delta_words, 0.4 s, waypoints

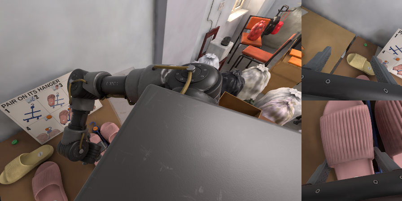R -299 733 190, -24 94 25, 73 1 68, 91. L -629 405 -30, -72 58 38, 46 0 89, 91. Base. Head -66 53. Camera 1578, 0 80 60, 100 0 0

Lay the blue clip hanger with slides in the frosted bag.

R right 7 up 145 away 14 cw 1 close 21 L right 0 B500500500
